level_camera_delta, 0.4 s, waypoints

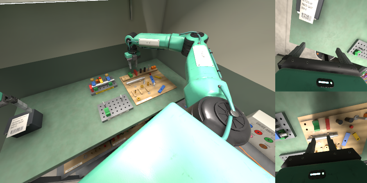R -37 434 664, 1 100 0, 89 0 46, 40. L -510 346 161, 0 100 0, 77 0 64, 110. Base. Head -40 48. Camera 1439, 0 75 66, 100 0 0

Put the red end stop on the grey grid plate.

R519541546501500500500 L500500500 B500500500
